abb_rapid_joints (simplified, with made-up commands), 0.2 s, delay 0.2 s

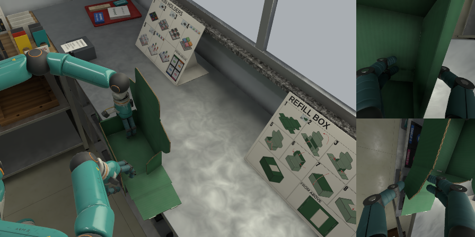R joints 108 77 -89 133 61 -62 74, 482 -155 60, 43 16 -89, 86 24 46, 45, tips 0 -32 145, 12 31 147, -12 31 147. L joints 109 39 -82 66 92 -84 -39, 607 98 22, -2 6 -100, 0 100 6, 73, tips 0 45 145, 12 -47 147, -12 -44 146. Torso joints 388. Base. Camera 334 -738 948, 37 59 -72, 84 -54 0
T_ROB_R: MoveAbsJ [108.4,76.6,-88.7,132.7,60.8,-62.3,74.3], v10, fine, tool0;
T_ROB_R: g_MoveTo 45.4;
T_ROB_R: Set_thumb [0.0,-31.9,145.4];
T_ROB_R: Set_index [11.5,30.6,147.1];
T_ROB_R: Set_middle [-11.5,30.6,147.0];
T_ROB_L: MoveAbsJ [109.5,39.2,-82.3,66.1,91.8,-84.4,-39.2], v10, fine, tool0;
T_ROB_L: g_MoveTo 73.0;
T_ROB_L: Set_thumb [0.0,44.9,145.2];
T_ROB_L: Set_index [11.5,-46.6,146.7];
T_ROB_L: Set_middle [-11.5,-43.8,146.3];
Set_torso [388.5];
Set_base [0.0,0.0,0.0];

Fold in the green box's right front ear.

T_ROB_R: MoveAbsJ [108.6,76.2,-88.7,129.3,63.0,-60.7,69.5], v80, fine, tool0;
T_ROB_R: g_MoveTo 46.0;
T_ROB_R: Set_thumb [0.0,-32.2,145.5];
T_ROB_R: Set_index [11.5,31.0,147.1];
T_ROB_R: Set_middle [-11.5,30.9,147.0];
T_ROB_L: MoveAbsJ [109.2,37.6,-83.6,64.8,90.7,-84.6,-38.6], v40, fine, tool0;
T_ROB_L: g_MoveTo 76.8;
T_ROB_L: Set_thumb [0.0,45.2,145.2];
T_ROB_L: Set_index [11.5,-52.5,147.6];
T_ROB_L: Set_middle [-11.5,-43.8,146.4];
